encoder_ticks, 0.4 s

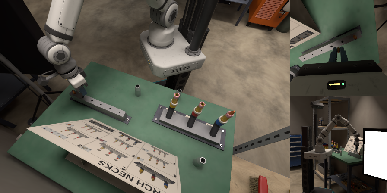R joints -27 34 103 0 44 -1, 536 247 110, 0 0 -100, 47 -88 0, 11. Torso joints 515. Base. Camera 384 658 609, -18 -51 -84, -95 32 1
1736,2434,3216,2048,2544,2040,11,515,0,0,2048

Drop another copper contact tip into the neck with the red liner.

1632,2343,3299,2048,2556,2021,0,515,0,0,2048
